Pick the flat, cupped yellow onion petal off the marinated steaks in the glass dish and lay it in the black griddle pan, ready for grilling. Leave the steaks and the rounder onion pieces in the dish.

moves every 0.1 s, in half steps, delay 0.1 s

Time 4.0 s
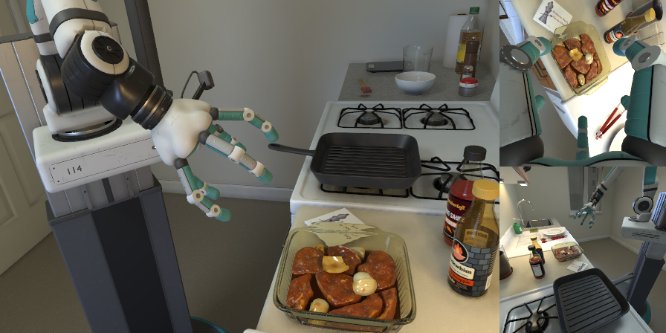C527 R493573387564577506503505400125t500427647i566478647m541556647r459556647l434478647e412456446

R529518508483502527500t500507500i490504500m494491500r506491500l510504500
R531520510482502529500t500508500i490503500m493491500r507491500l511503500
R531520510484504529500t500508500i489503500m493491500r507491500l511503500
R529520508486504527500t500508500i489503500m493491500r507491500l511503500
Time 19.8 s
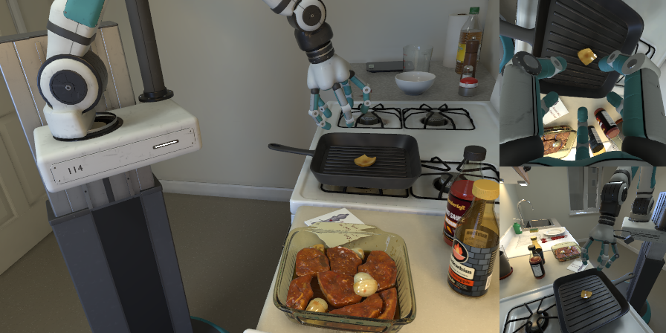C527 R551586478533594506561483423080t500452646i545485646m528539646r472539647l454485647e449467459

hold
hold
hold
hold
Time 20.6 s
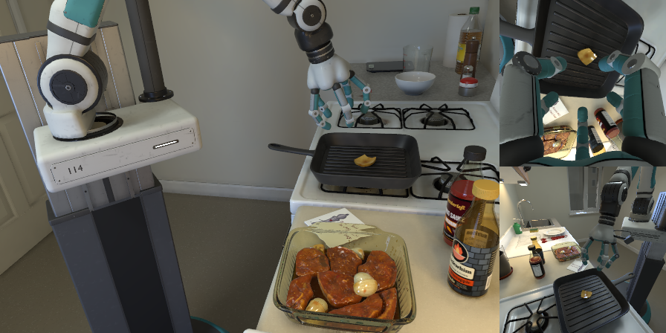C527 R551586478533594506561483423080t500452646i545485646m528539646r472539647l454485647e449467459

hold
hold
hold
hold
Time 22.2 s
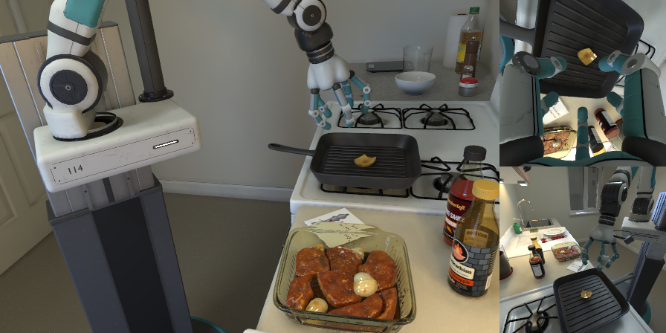C527 R551586478533594506561483423080t500452646i545485646m528539646r472539647l454485647e449467459

hold
hold
hold
hold
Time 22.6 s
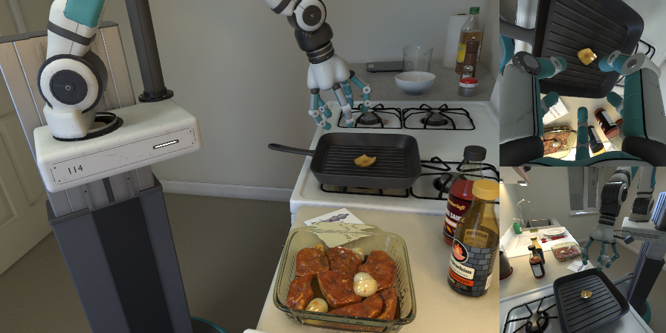C527 R551586478533594506561483423080t500452646i545485646m528539646r472539647l454485647e449467459

hold
hold
hold
hold
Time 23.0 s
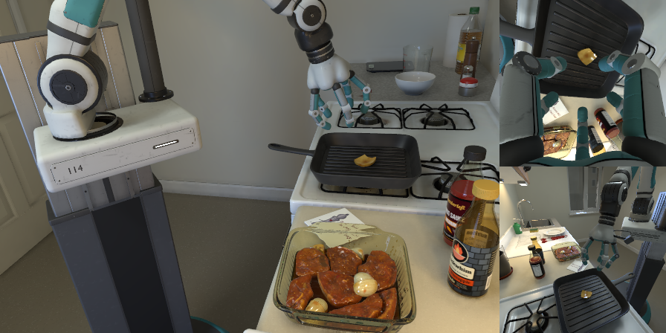C527 R551586478533594506561483423080t500452646i545485646m528539646r472539647l454485647e449467459

hold
hold
hold
hold
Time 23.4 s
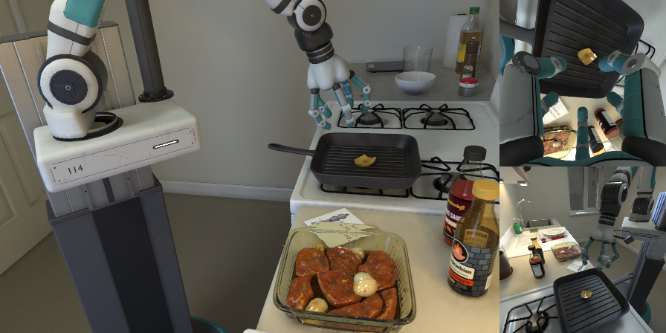C527 R551586478533594506561483423080t500452646i545485646m528539646r472539647l454485647e449467459

hold
hold
hold
hold
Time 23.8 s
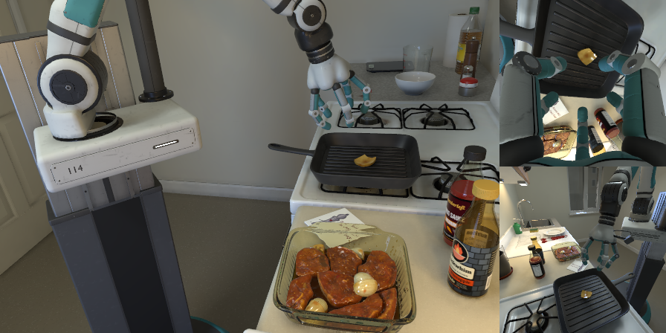C527 R551586478533594506561483423080t500452646i545485646m528539646r472539647l454485647e449467459

hold
hold
hold
hold
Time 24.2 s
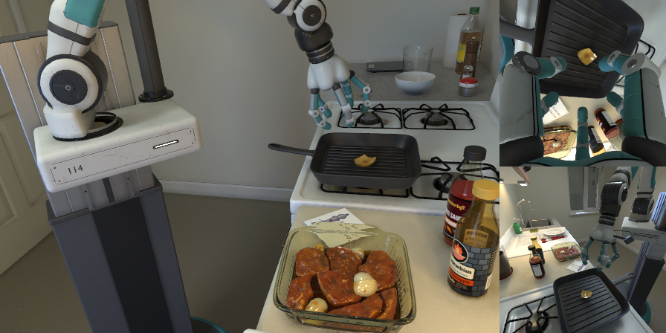C527 R551586478533594506561483423080t500452646i545485646m528539646r472539647l454485647e449467459

hold
hold
hold
hold
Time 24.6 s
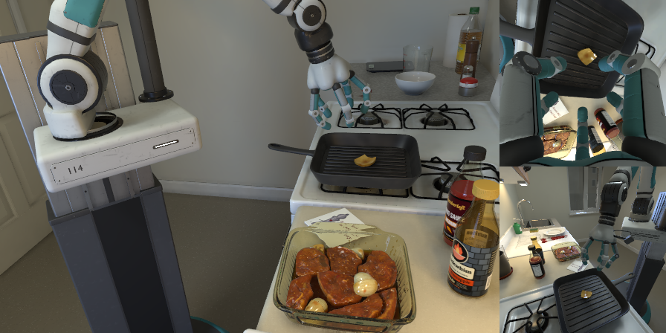C527 R551586478533594506561483423080t500452646i545485646m528539646r472539647l454485647e449467459

done
